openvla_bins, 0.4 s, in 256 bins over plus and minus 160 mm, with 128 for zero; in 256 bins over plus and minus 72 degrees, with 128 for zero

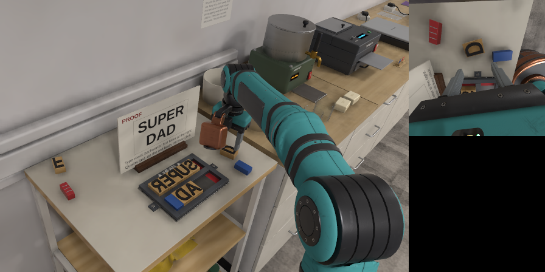R 70 18 1103, -11 78 62, 85 39 -35, 63. Camera 759, 11 -78 -61

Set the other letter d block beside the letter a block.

133 132 144 128 127 127 146
